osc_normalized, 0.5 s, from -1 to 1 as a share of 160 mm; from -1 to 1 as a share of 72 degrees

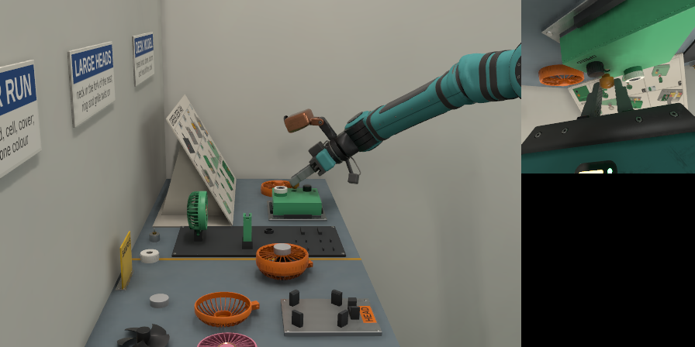R 810 -289 75, 75 23 -62, -29 96 0, 22. Base. Camera 77 1109 509, 50 -83 -26, -86 -52 1

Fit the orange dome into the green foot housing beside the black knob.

[0.002, 0.010, -0.057, 0.000, 0.000, 0.000, 1.00, 0.000, 0.000, 0.000]
